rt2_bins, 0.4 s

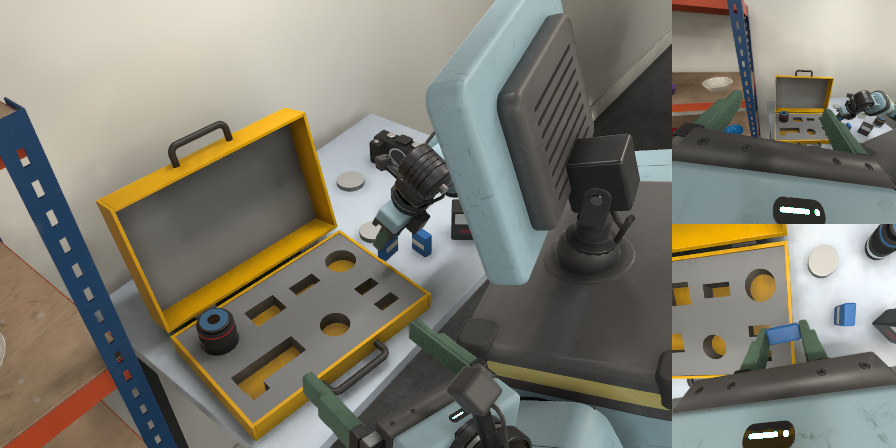R 426 -213 128, 41 -9 -91, -21 -98 0, 41. L 178 299 488, 91 -40 -9, -41 -90 -17, 110. Base. Camera -10 612 961, 42 -63 -65, -87 -49 -8

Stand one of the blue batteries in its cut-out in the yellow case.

0 124 136 123 127 128 104 252 128 128 128 128 128 128 0 128 128 128
